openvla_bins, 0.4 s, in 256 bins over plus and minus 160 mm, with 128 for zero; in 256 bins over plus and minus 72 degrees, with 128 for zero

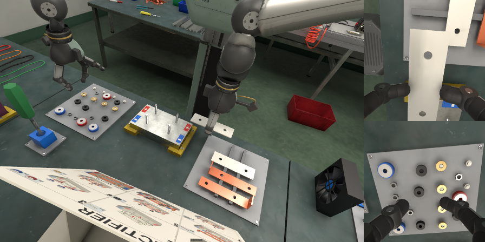R -361 -133 638, -12 69 72, 44 -61 66, 39, tips 0 -29 145, 23 103 129, 0 28 147, -23 103 129. L 97 13 591, -12 69 72, -43 61 -66, 33, tips 0 27 129, 23 -92 138, 0 -24 130, -23 -92 138. Base. Camera 517, 12 -69 -72

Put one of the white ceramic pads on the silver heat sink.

128 128 128 128 128 128 80 128 128 128 128 128 128 128 128 128 128 128 128 61 99 144 128 128 128 37 128 128 128 128 128 128 128 128 128 128 128 128 128 128 128
